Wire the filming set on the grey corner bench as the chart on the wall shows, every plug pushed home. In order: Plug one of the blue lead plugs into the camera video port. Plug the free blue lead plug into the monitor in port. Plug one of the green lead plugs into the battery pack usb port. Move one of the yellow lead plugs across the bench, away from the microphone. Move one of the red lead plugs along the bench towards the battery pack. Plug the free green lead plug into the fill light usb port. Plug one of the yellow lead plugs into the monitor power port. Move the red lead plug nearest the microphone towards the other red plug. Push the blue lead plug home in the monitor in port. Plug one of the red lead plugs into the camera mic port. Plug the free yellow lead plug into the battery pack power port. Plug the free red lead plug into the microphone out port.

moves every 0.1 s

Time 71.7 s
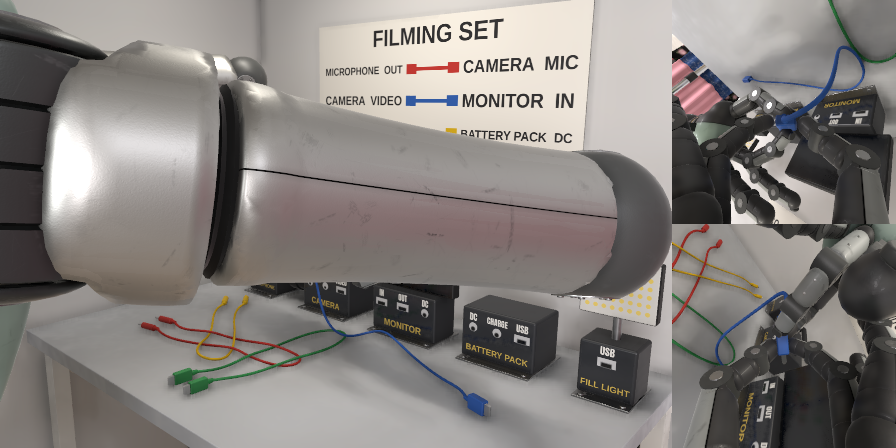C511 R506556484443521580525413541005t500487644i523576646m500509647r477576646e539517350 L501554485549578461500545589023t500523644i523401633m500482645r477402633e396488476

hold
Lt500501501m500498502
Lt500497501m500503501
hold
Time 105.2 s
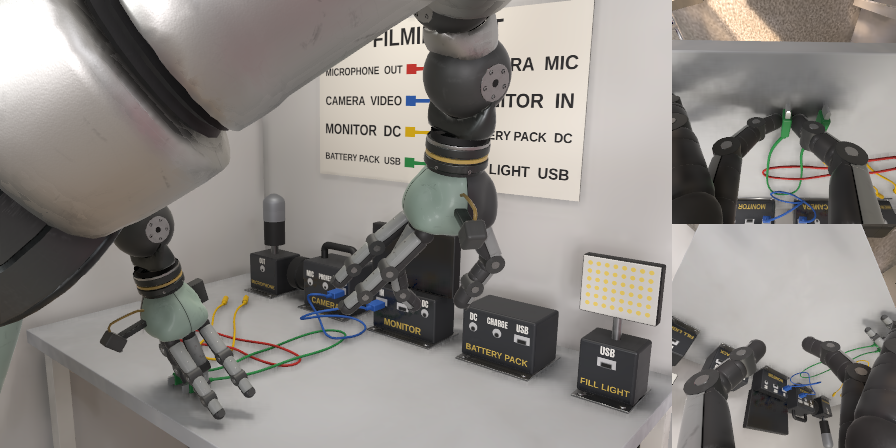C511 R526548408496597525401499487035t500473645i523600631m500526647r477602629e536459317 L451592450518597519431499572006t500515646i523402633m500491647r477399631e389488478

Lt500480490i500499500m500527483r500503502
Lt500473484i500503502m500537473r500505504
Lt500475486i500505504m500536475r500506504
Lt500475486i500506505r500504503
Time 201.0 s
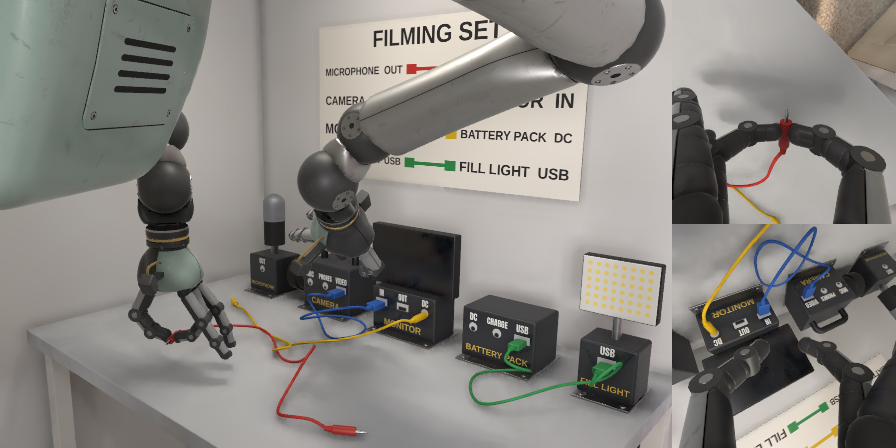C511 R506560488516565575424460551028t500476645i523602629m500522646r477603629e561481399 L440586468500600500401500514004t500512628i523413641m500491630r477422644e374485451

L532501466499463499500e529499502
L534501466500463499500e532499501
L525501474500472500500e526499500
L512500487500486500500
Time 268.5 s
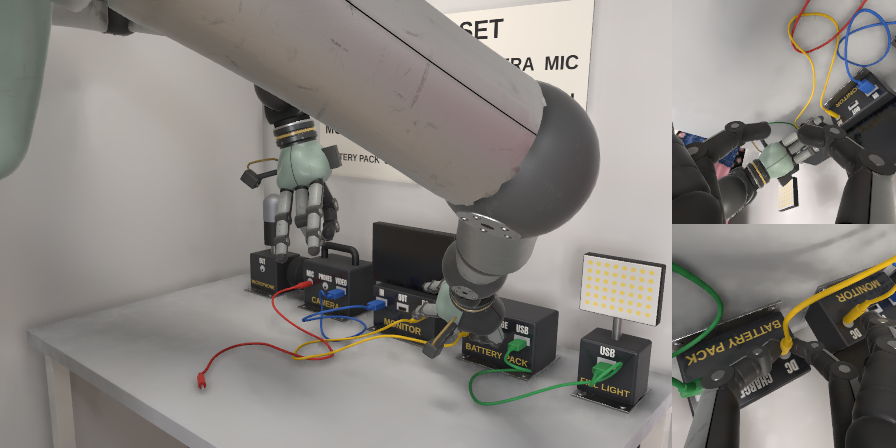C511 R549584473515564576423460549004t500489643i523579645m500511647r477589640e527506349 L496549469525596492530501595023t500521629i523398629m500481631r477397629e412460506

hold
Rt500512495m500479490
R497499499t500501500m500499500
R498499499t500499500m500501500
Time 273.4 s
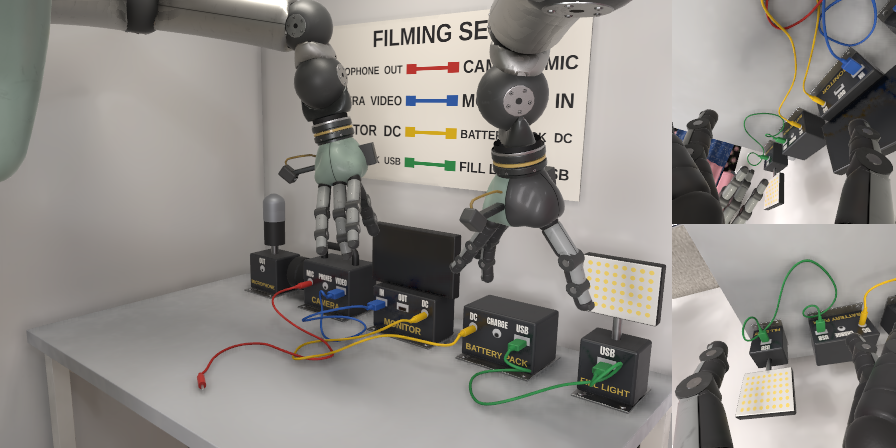C511 R559553435519597515439500579123t500430647i523601631m500571647r477602630e536472352 L509548477524597492530501595126t500576645i523398629m500427647r477397629e422459502

Rr500501499
Rt500496499 B500500501
Rr500501499 B500497508
B499493520
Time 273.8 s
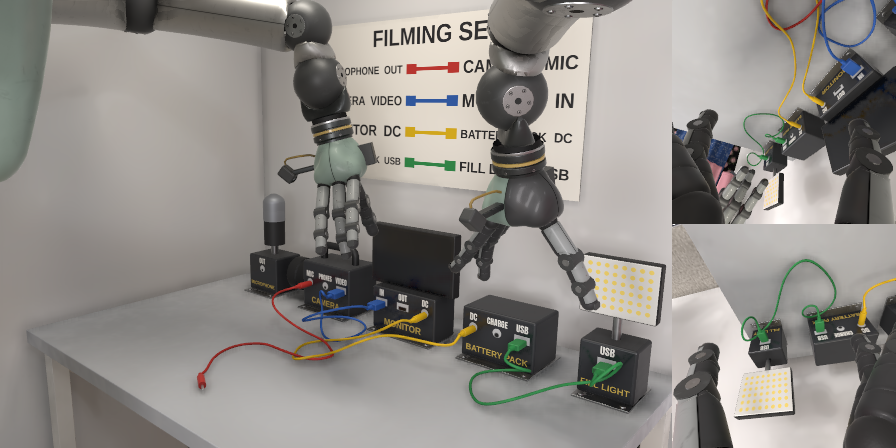C511 R559553436519597515438500579126t500424645i523601631m500574647r477601631e537472353 L508548478524597492529501596126t500576645i523398629m500427647r477397629e421459502

B499488535
B498484548
B498480559
B498477567
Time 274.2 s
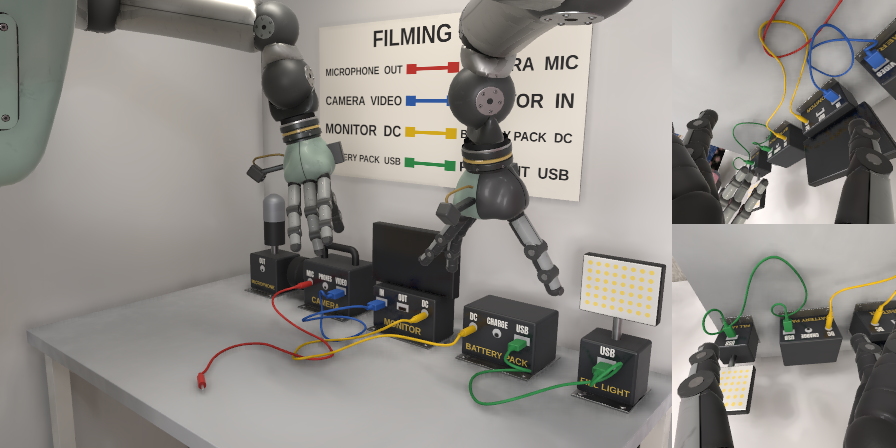C511 R552553447517597518430500571126t500424645i523601630m500574647r477601631e540472364 L497548483525597495518501598126t500576645i523398629m500427647r477397629e405459497

B498475572
B498475572
B498476570
B498478565
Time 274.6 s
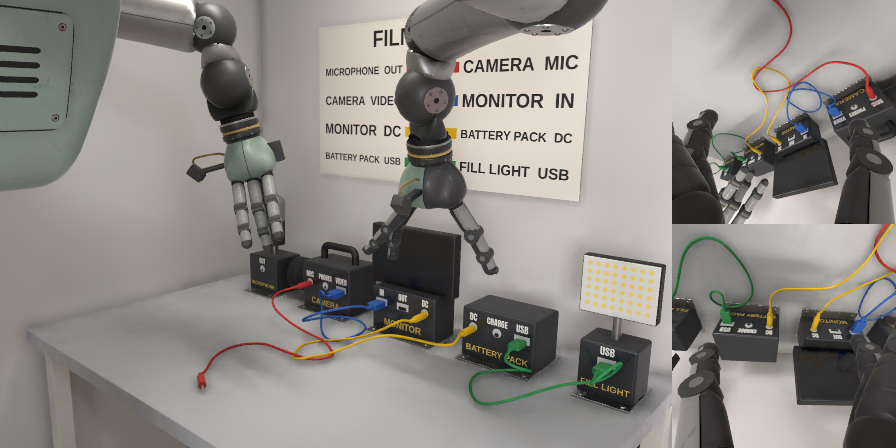C511 R534553469513597521415500552126t500424645i523601630m500574647r477601631e542472384 L472548490525597501494501600126t500576645i523398629m500427647r477397629e381459484

B499480558
B499484547
B499488535
B499493520
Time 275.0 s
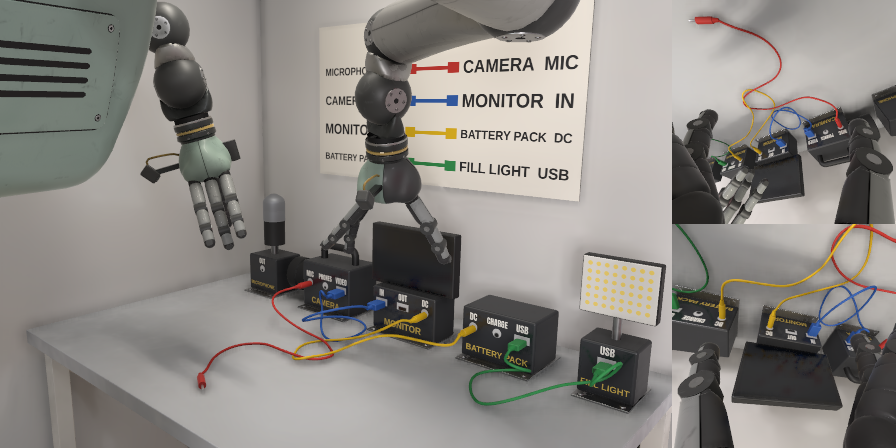C511 R520553480510597523408500539126t500424645i523601630m500574647r477601631e541472397 L456548492525597505479501598126t500576645i523398629m500427647r477397629e367459472

hold
hold
hold
hold
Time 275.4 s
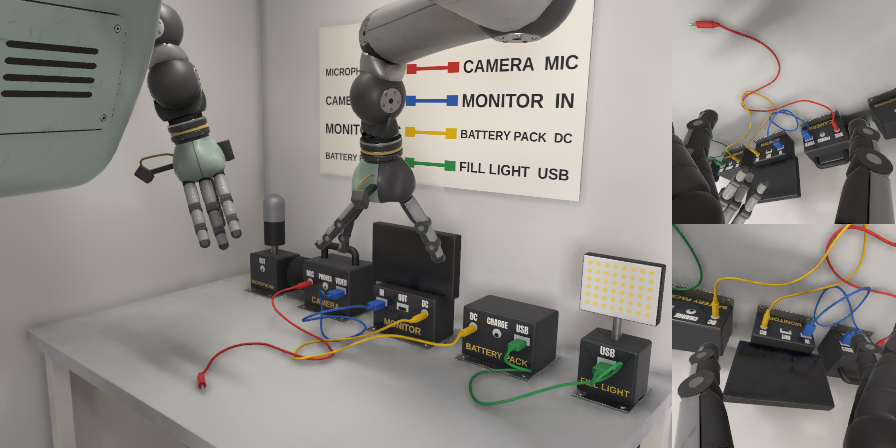C511 R519553481509597523408500538126t500424645i523601630m500574647r477601631e540472398 L454548492525597505478501598126t500576645i523398629m500427647r477397629e366459471

hold
hold
R491501494499497500500t500503500i500501499m500497500e496497504 L503503519t500497500m500503500
R482503491498495500500t500506500m500494500e495494504 L505508540t500494500m500506500
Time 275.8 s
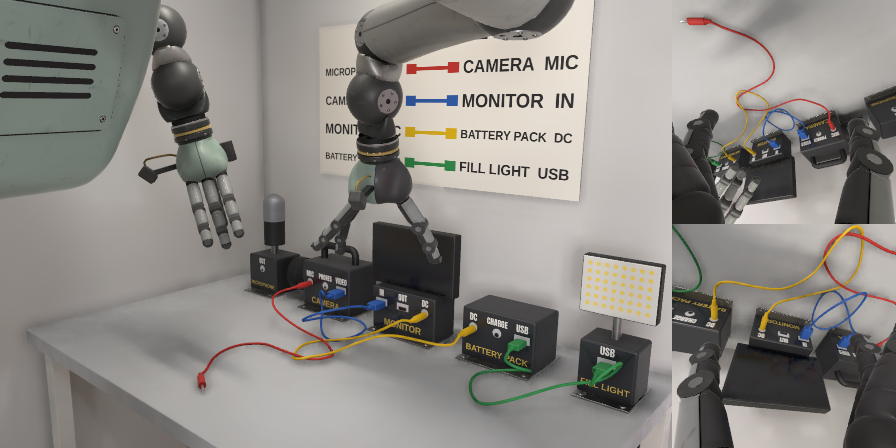C511 R517554479509597522407500536126t500426646i523601630m500572647r477601631e540471398 L455550498525597505478501598126t500574645i523398629m500428647r477397629e368460471

R478504491498494500500t500509499m500491500e494491505 L506510549t500491500m500509500
R479504491498494500500t500510499m500490500e494490505 L506509545t500490500m500510500
R479504489497493500500t500509499m500490500e492495507 L503505527t500490500m500511500
R479502489498494500500t500508500m500489500e492499507 L501500508t500492500m500511500
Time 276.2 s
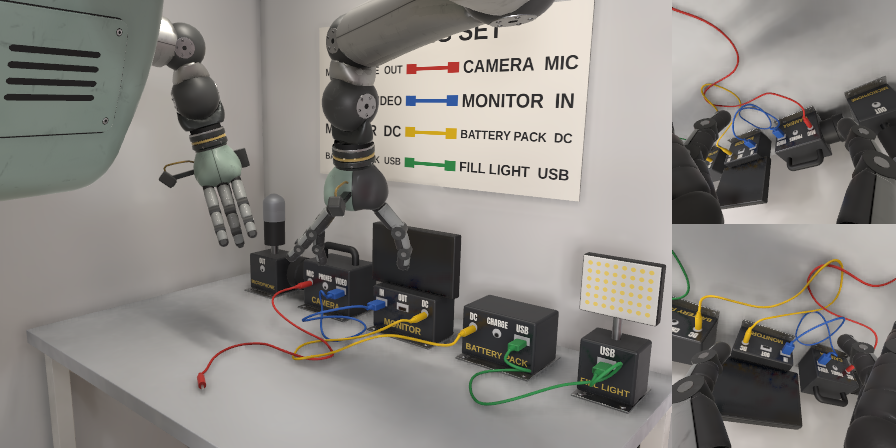C511 R509556477507598520404501528107t500436645i523601631m500561647r477601631e538467400 L457554513525597504479501598107t500564646i523398629m500439647r477397629e377462472

R479502489498494500500t500507500m500489500e492498506 Lt500493499m500511500
R478503489498494501500t500506500m500489500e491493507 Lt500494499m500511500
R478504490498494501500t500507499m500489499 Lt500494499m500511500
R480504490497494500500t500507499m500489494 Lt500493500m500511500
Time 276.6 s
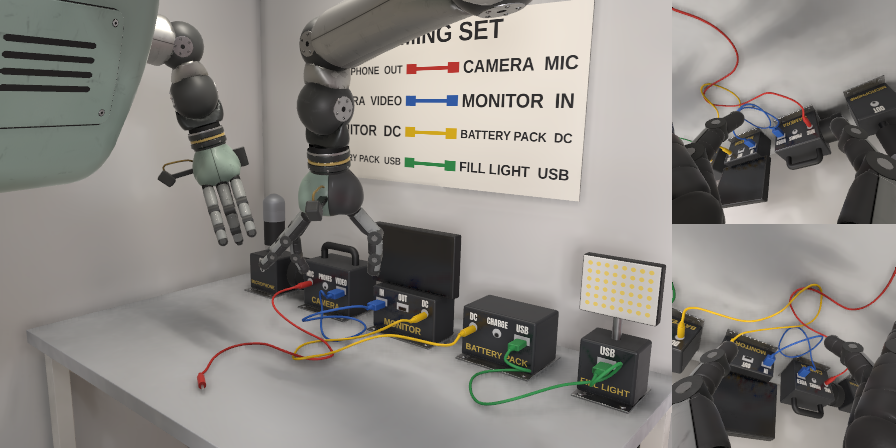C511 R498557472505598517402502518083t500445645i523601631m500546646r477601631e536465402 L457553513525597505478501598084t500556645i523398629m500454647r477397629e377461472

R480505490497494500500t500508500m500489490 Lt500492500m500511500
R480504490498494500500t500508500m500489487 Lt500491500m500512500
R479503489498493500500t500509497m500490489 Lt500490500m500512500
R479503490498493500500t500509494m500490493e488495508 Lt500491500m500512500
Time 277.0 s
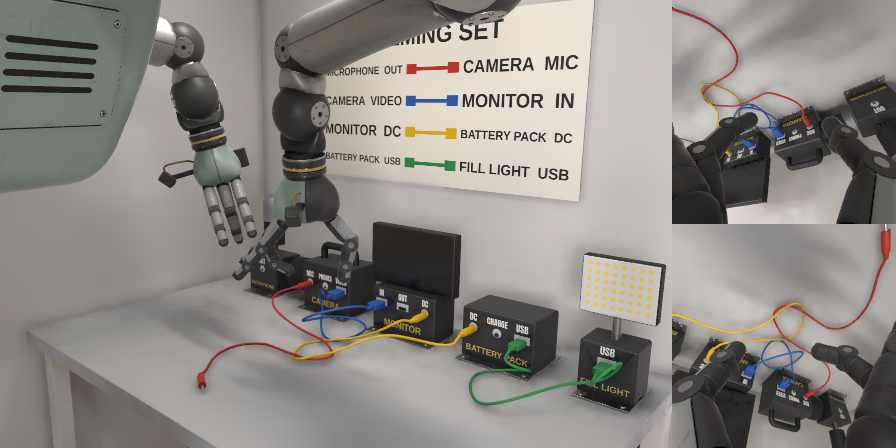C511 R489560468503599514400502508059t500454644i523601631m500531632r477601631e532467404 L457553513525597505478501598061t500546645i523398629m500468647r477397629e377461472

R479504490498494500500t500509491m500490497e487492509 Lt500491500m500511500
R480503490498494500500t500510488m500494499e489495508 Lt500491500m500506500
R480503490497494501500t500510489m500495500 Lt500490500m500505500
R480504490497494501500t500510492m500496500 Lt500489500
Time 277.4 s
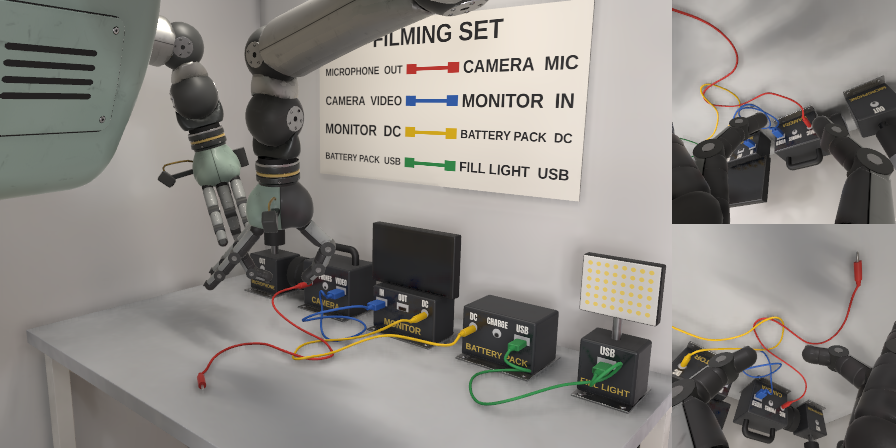C511 R480561465502599510400502499039t500467631i523601631m500523631r477601631e527464407 L457553513525597505478501598043t500537645i523398629m500476647r477397629e377461472

R479504490498494500500t500508496 Lt500488500
R479504490498494500500t500506499 Lt500498499m500502499
R480503490498494500500t500505501 Lt500495498i500502502m500508497r500502502
R480503490498494500500t500503500m500499499 Lt500498500i500499500m500499500r500500501
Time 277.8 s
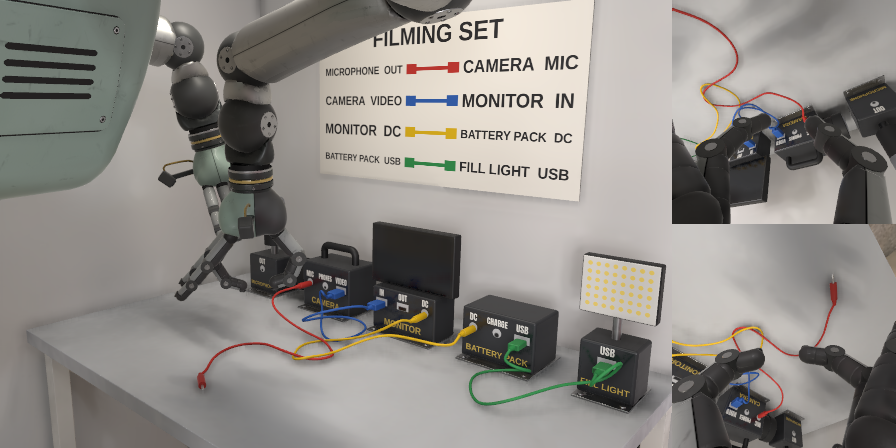C511 R471563461501600508400502490030t500473629i523601631m500521631r477601631e522466410 L457553513525597505478501598033t500530645i523398629m500480646r477398629e377461472

R480504490498494500500t500505499i500500499m500493497r500499500 Lt500496500m500498501
R479504490498494500500t500502500i500502498m500499500r500501498 Lt500496501
R479504490497494500500t500501500i500502498m500498500r500502498 Lt500499500m500501500
R480504490497494500500t500501501i500503498m500503502r500502498 Lt500494498i500504503m500511496r500501501
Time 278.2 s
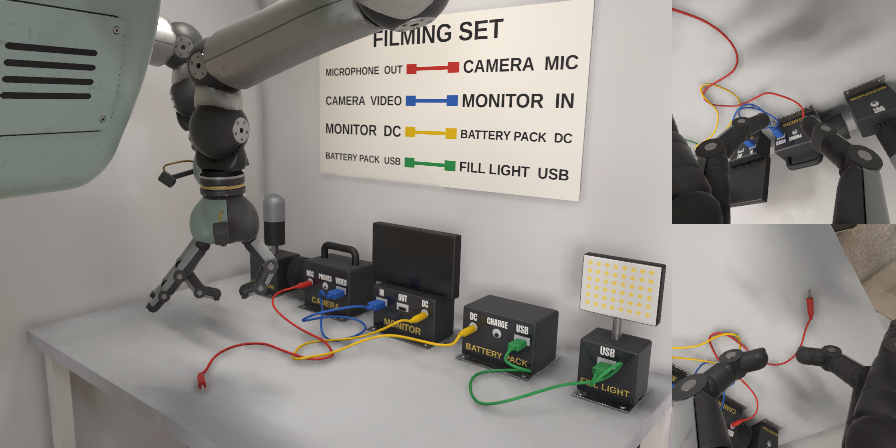C511 R462565457501600504402501481024t500476629i523599632m500518630r477598633e516467412 L457553513525597505478501598030t500526645i523397629m500478647r477399631e377461472

R481505490498494500500 Lt500498500i500501500m500499500r500498498
R481507490498494500500i500503497r500503498
R484513492499495500500m500501500r500505495 Li500498498
R488520494499497501500r500504496 Li500499500
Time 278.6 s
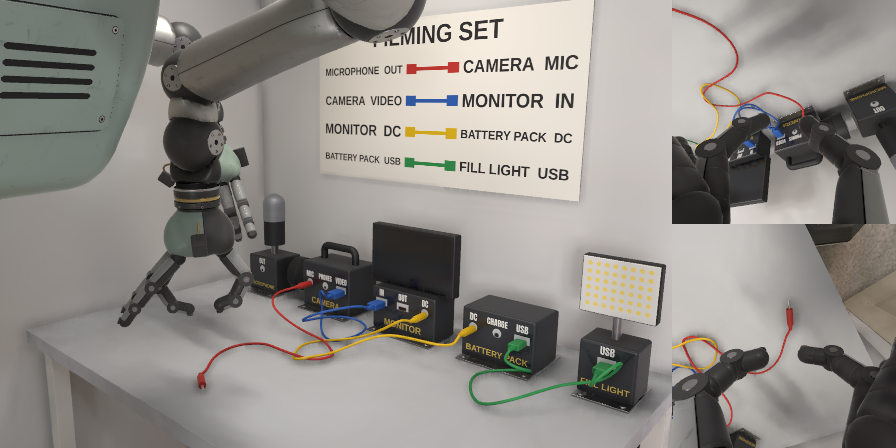C511 R453570454500600501404501472025t500477629i523602630m500520631r477600631e510470414 L457553513525597505478501598029t500524645i523398629m500478646r477399631e377461472

R492527495499498501500r500503497 Lr500497497
R496532497500498500500 Li500500501
R498538498
R500538498
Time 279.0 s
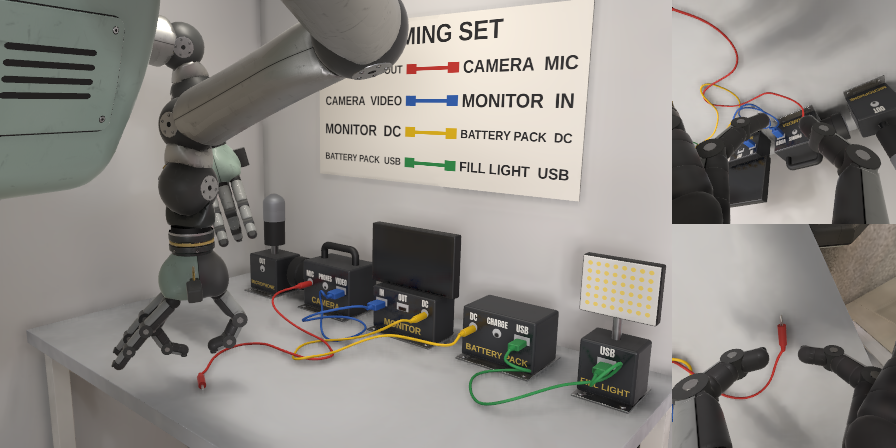C511 R451586453500600500404500470025t500477629i523602629m500520631r477602629e505479414 L457553513525597505478501598029t500524645i523399630m500478647r477399631e377461472

R500522498 Li500499499
R501507498 Li500498498
hold
hold
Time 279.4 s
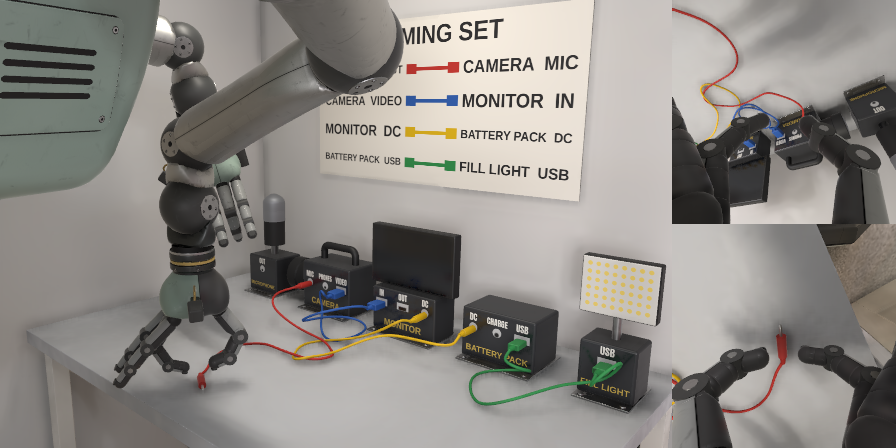C511 R451590453500600501405500470025t500477629i523602629m500520631r477602629e504483414 L457553513525597505478501598029t500524645i523399631m500478647r477399631e377461472

R501507500500501501500t500502500m500498500
R502515501499502501500t500502499m500498499
R502517500t500505498i500497503m500493497r500497503
R501513499500501500500t500503500i500501500m500497500r500501500 Li500497497
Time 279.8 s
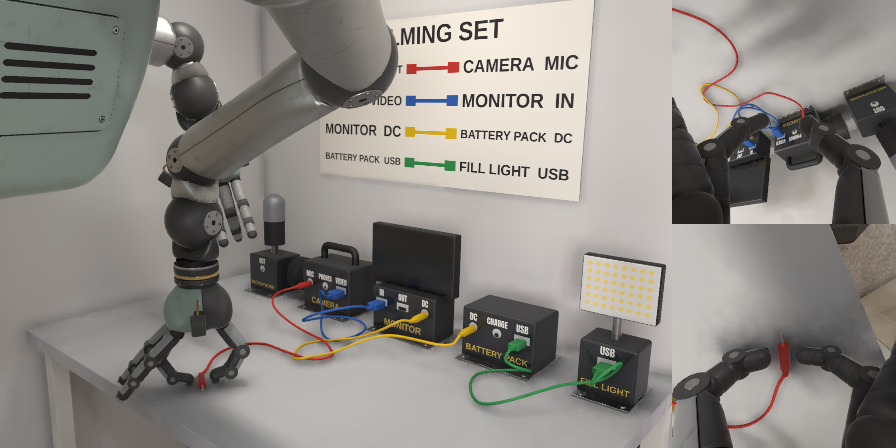C511 R452596453499600499404499472018t500480628i523602630m500516629r477602630e503486413 L457553513525597505478501598029t500524645i523399631m500478647r477399631e377461472

R500507498t500504500m500496501
R500502499t500503501i500501499m500497502
Rt500503501m500496501
Rt500503501m500496501
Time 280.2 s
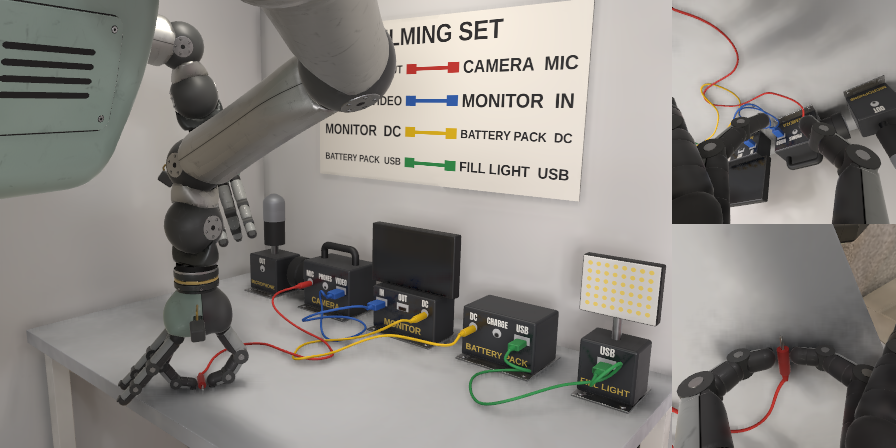C511 R452596453499600500404499473012t500483628i523601630m500513630r477602630e502487413 L457553513525597505478501598029t500524645i523399631m500478647r477399631e377461472

Rt500503501m500496501
Rt500503501m500496501
Rt500499500m500500501
R501501498t500502498i500499500m500495497r500499500
R501494498t500506496i500497503m500489493r500497503 L502499497501502499500
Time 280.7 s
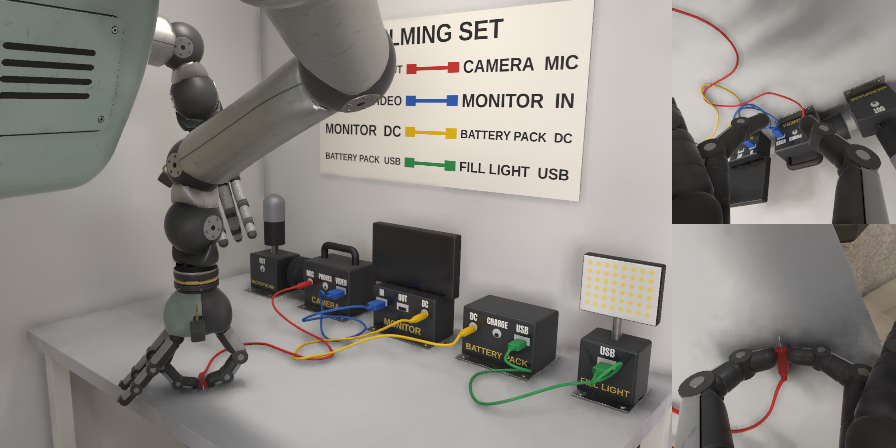C511 R452596453499600500404499473007t500485628i523599632m500509630r477600631e502487413 L457553513525597505479501598029t500524645i523399631m500478647r477399631e377461472

R503485499t500509495i500494505m500486491r500494505 L504498493502506498500
R508478501500498504500i500494505m500488493r500493505 L508498485504516496500
R516475503499497508500t500509496i500493505m500487493r500493505 L512497477507525493500
R528473507498495513500t500509496r500493505 L514498473508528492500
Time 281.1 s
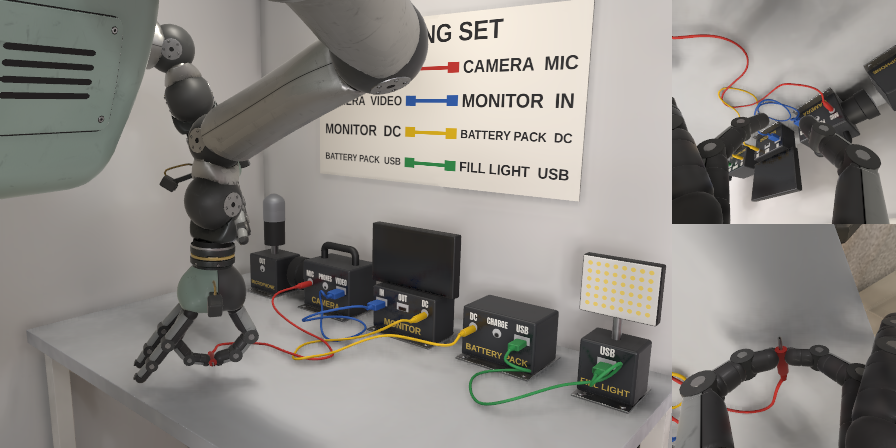C511 R456587455492600499405492469004t500486628i523591638m500508629r477592638e510483412 L461553507534594504505494600029t500524645i523399631m500478647r477399631e373462472

R537473511497493517500i500496503r500493504 L515498474508529491500
R543473514497492520500t500509495m500485491r500493504 L516499474508530491500
R543474514497492522500 L515499475508529491500e493500499
R544474514497492522500t500509495r500494503 L514498475508529491500
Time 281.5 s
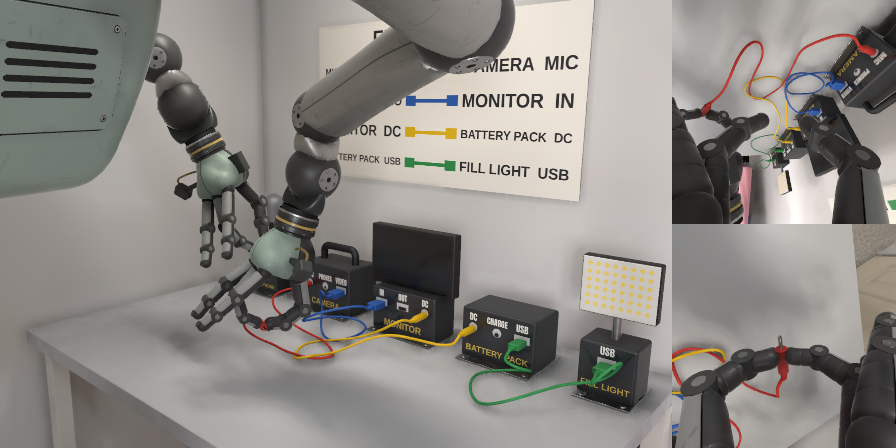C511 R474576461463592492416463460004t500487628i523589640m500508630r477585642e529478405 L468552496547588498546478586029t500524645i523399631m500478647r477399631e367462471

R542475513497492521500 L514497476508528491500
R538478511497492518500 L512498478507525492500
R533481510497493516500r500496502 L511498480506523493500
R525483508498495513500 L511499481506523493500
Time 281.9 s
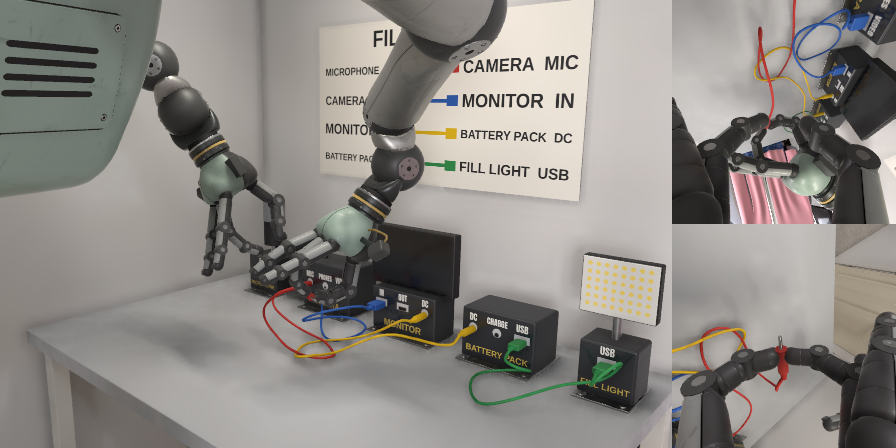C511 R490567466441579483434441454004t500487628i523589640m500508630r477580644e527475406 L474551487554583487570463561029t500524645i523399631m500478647r477399631e366463471

R514489504499497508500 L513499478507526492500
L515498476507528492500
R499499497500500500500 L516499476507527492500
L518504478507523493500
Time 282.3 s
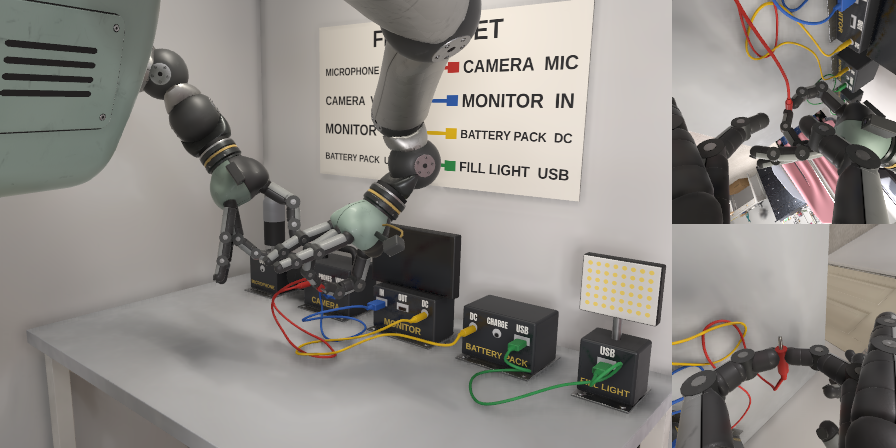C511 R492565468438576482438438453004t500487628i523589640m500508630r477578645e522475409 L480551477557578474582449525029t500524645i523399631m500478647r477399631e371463472

L520516481504514496500
L519519486502506498500
L510512492501502499500
hold
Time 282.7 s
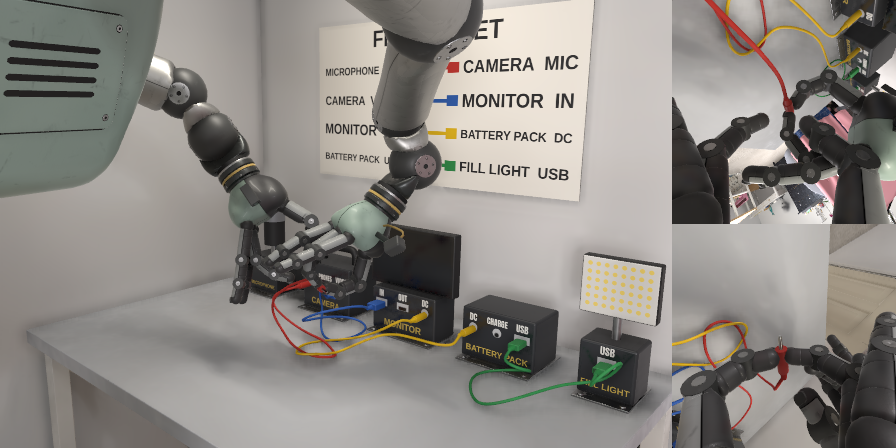C511 R492565468438576482437438453004t500487628i523589640m500508630r477578645e522475409 L486557472556577470583446516029t500524645i523399631m500478647r477399631e378467472

L499499499500500500500
hold
hold
hold
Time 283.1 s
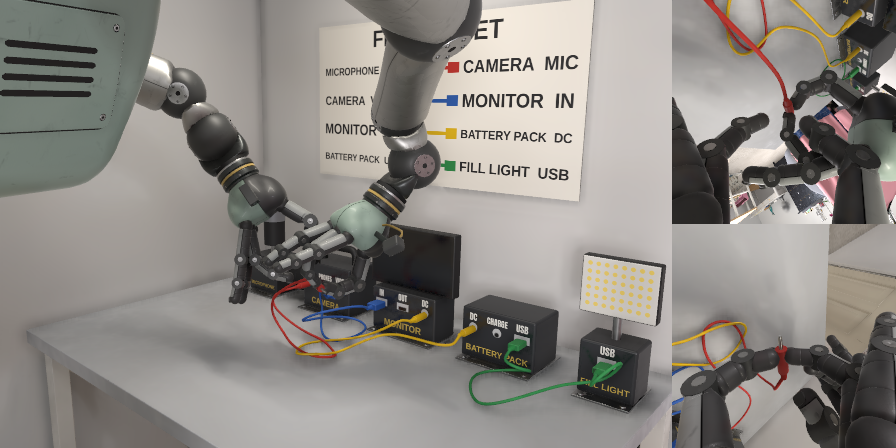C511 R492565468438576482437438453004t500487628i523589640m500508630r477578645e522475409 L486557472556577470583446515029t500524645i523399631m500478647r477399631e378467472

hold
R499499496
hold
hold
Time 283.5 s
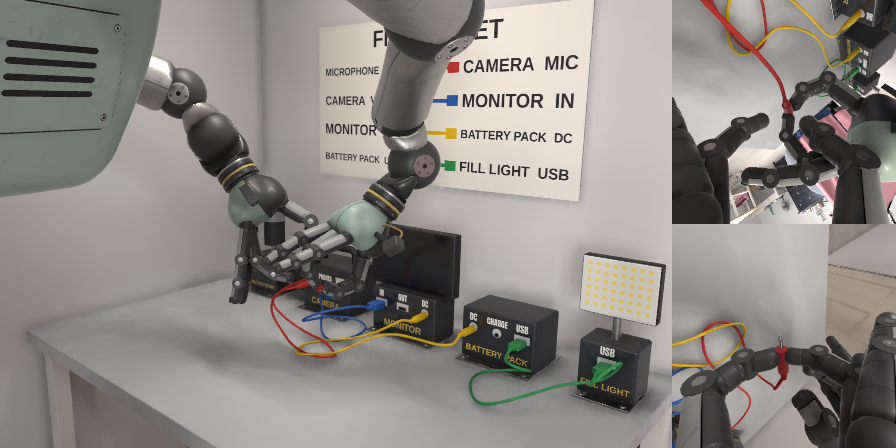C511 R492565467438576482437438453004t500487628i523589640m500508630r477578645e522475409 L486557473556577470583446516029t500524645i523399631m500478647r477399631e378467472

R500499497
hold
Lt500499500i500498498m500501500r500498498
L504504498499499499500m500503500
L510511498498497498500t500495499i500500499m500508498r500500499
L511512498t500498500i500498498m500502500r500498498
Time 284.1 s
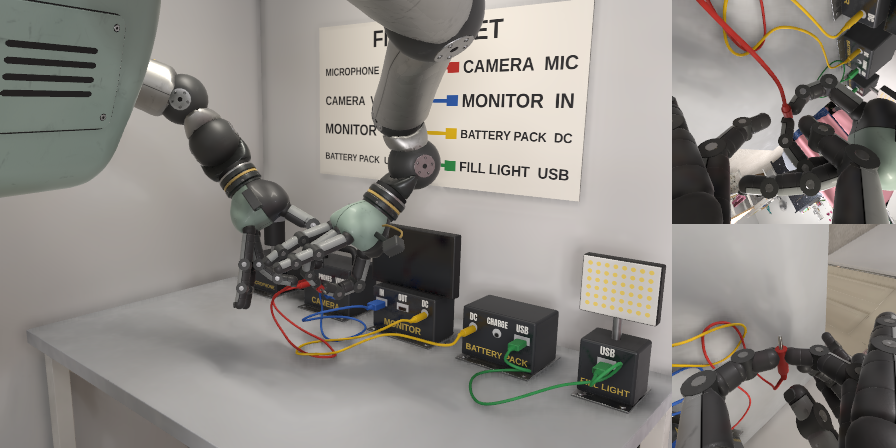C511 R492565467438576482437438453004t500487628i523589640m500508630r477578645e523475409 L488560472558576470582445518025t500523645i523400632m500480646r477401632e380470472

L509509497t500498500m500503500e512505499
L505505497t500494499i500498498m500507498r500498498
Lt500499500i500496496m500499500r500496496
hold
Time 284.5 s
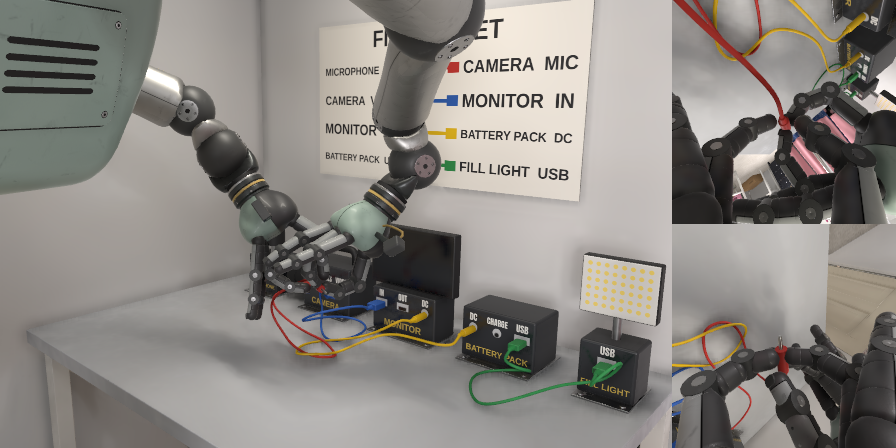C511 R492565467438576482437438453004t500487628i523589640m500508630r477578645e522475409 L491563472558576470581445519016t500519644i523402633m500486645r477402633e382471472

Lt500501501m500498502
Lt500497501m500503501
L500499498
Lt500495500m500505500
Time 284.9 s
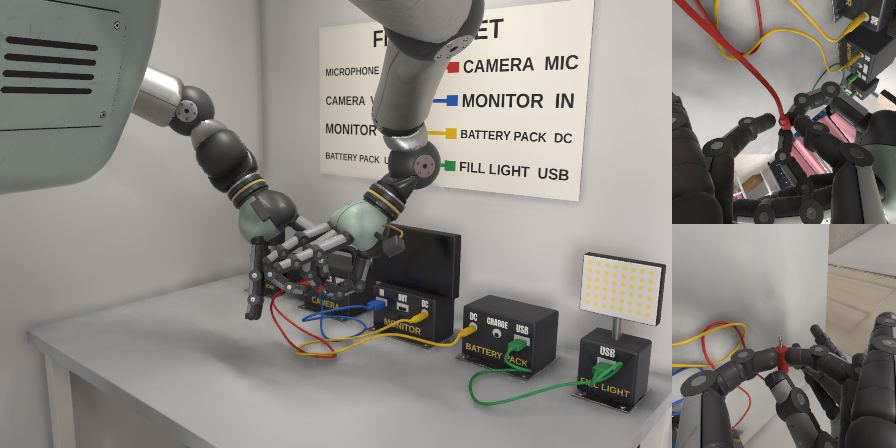C511 R492565467438576482437438453004t500487628i523589640m500508630r477578645e522475409 L491563472558576470581445519016t500518645i523402633m500485647r477402633e382471472

Lt500494500m500505500
Lt500494500m500505500
Lt500495500m500505500
Lt500498499m500504498
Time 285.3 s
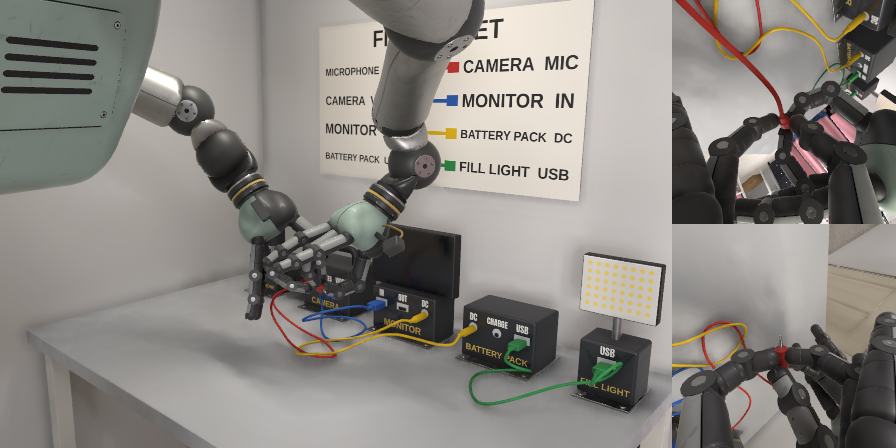C511 R492565467438576482437438453004t500487628i523589640m500508630r477578645e522475409 L491563472558576470581445519008t500514646i523402633m500488648r477402633e382471472

Lt500494497i500497498m500511495r500497498
Lt500490495i500501501m500517492r500501501
Lt500488494i500504503m500518491r500504503
Lt500488495i500507506r500507505
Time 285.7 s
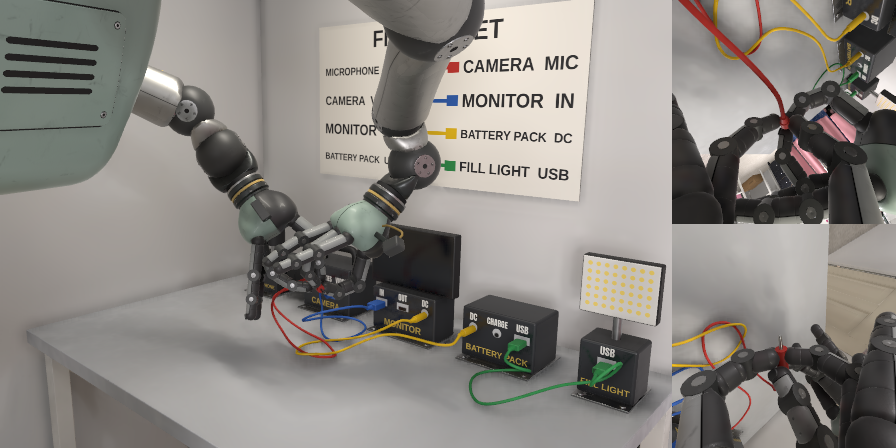C511 R492565467438576482437438453004t500487628i523589640m500508630r477578645e522475409 L491563472558576470581445519006t500513645i523402634m500490646r477403634e382471472

Li500507505r500507505
Li500506504r500507504
Lr500507504
Lr500507504
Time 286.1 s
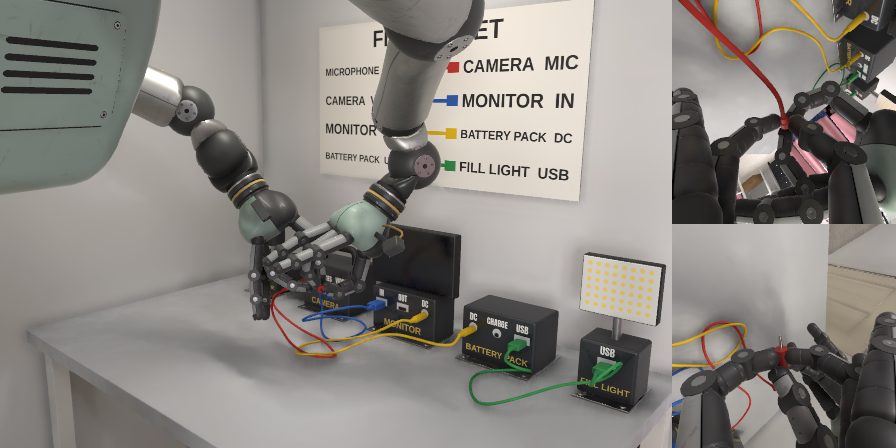C511 R492565467438576482437438453004t500487628i523589640m500508630r477578645e522475409 L491563472558576470581445519005t500513645i523414642m500490646r477412640e382471472

Lr500507504
Rt500508496m500487493 Lr500507504
Rt500503498m500494497
Rt500499500m500499500
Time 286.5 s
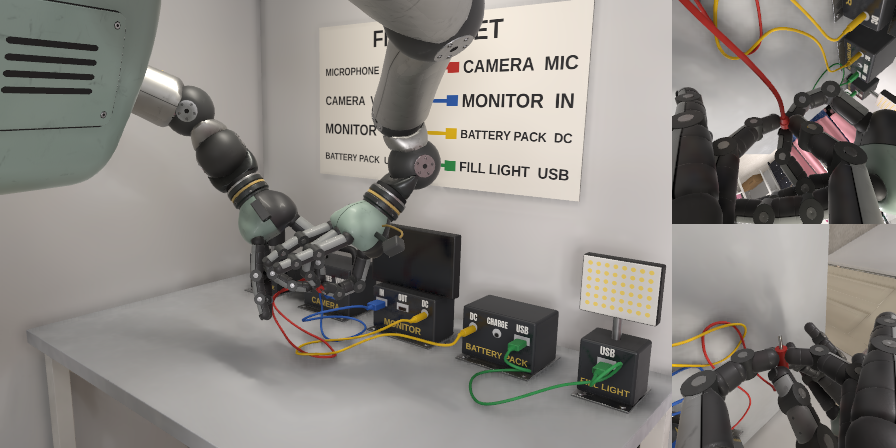C511 R492565467438576482437438453004t500487628i523589640m500508630r477578645e522475409 L491563472558576470581445519005t500513645i523415643m500490646r477419644e382471472

Rm500500499
Rm500501499
Rt500499499
Rt500498499m500502499
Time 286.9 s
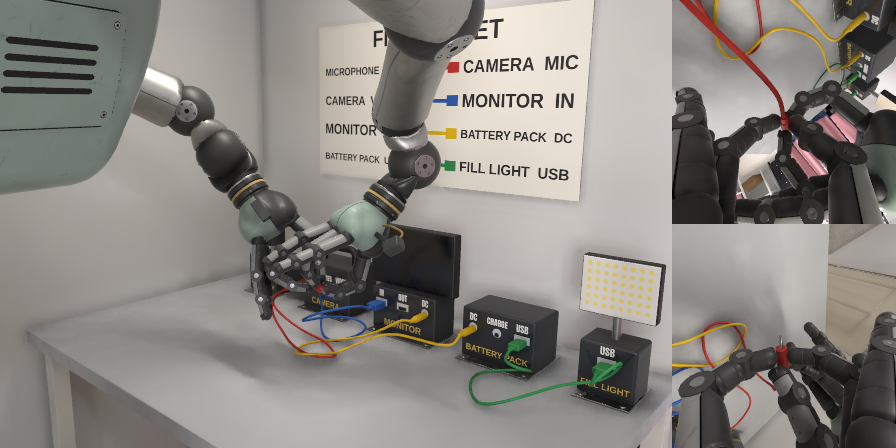C511 R492565467438576482437438453007t500485628i523589640m500510630r477578645e522475409 L491563472558576470581445519005t500513645i523415643m500490646r477420645e382471472

Rt500493501i500503498m500507500r500506497
Rt500492500i500506495m500510500r500514492
Rt500495501i500509493m500508501r500515491
Rt500498501m500504501r500513491
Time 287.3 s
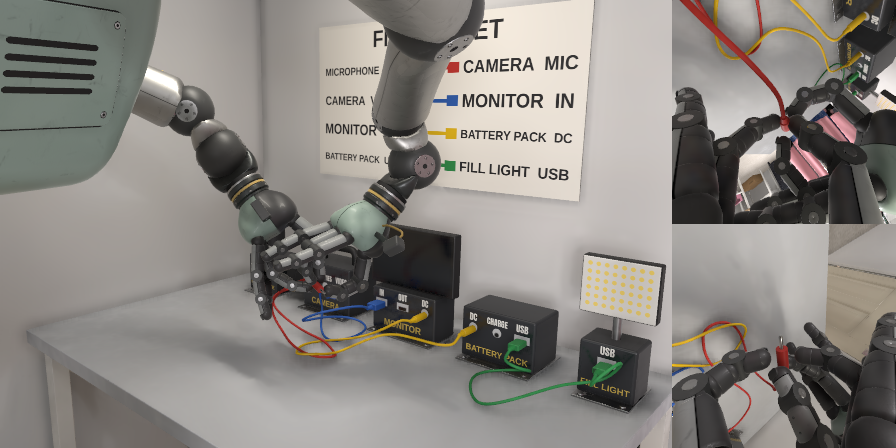C511 R492565467438576482437438453020t500479628i523591638m500517630r477587641e522475409 L491563472558576470581445519005t500513645i523415643m500490646r477420645e382471472

Rr500512491
Rt500501500r500509493
Ri500504497r500506495
Ri500504497
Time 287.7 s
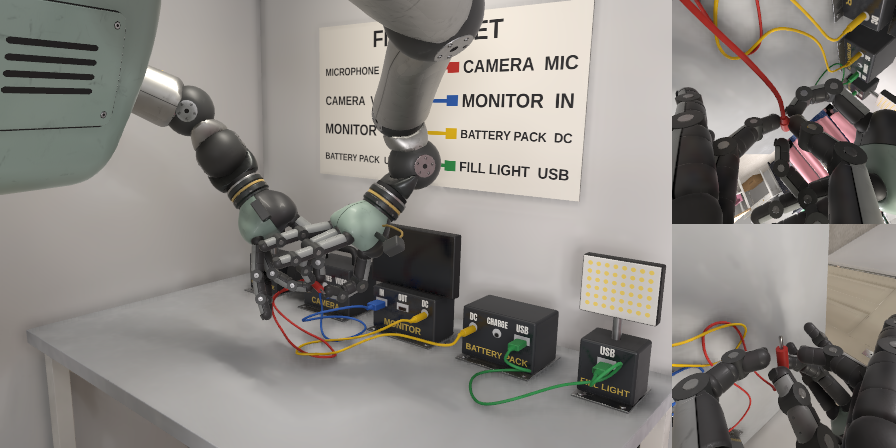C511 R492565467438576482437438453023t500478629i523596635m500520631r477600631e522475409 L491563472558576470581445519005t500513645i523415643m500490646r477420645e382471472

R504494498i500504497r500502499
R510487500i500504496 L499499500500499500500
R515479502502501498500i500504496 L491502511496490499500
R517477502504503495500 L481506526491479498500
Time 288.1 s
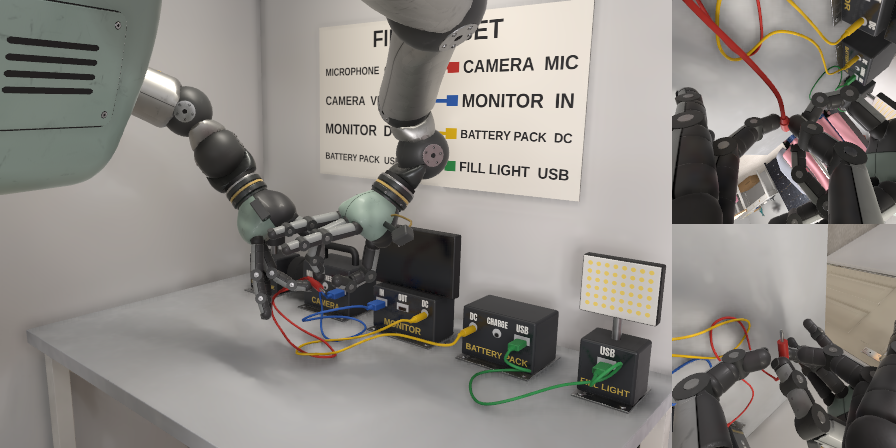C511 R496560468439577483436439453023t500479629i523600631m500520631r477603629e524471408 L489563474560575472580445525005t500513645i523415643m500490646r477420645e380472472

R517479502506505489500e530478484 L475508534489473498500
R515481502510507483500 L474508535489472498500
R515480503513509480500 L474508534489472498500
R516480504515510477500 L474508536488470498500
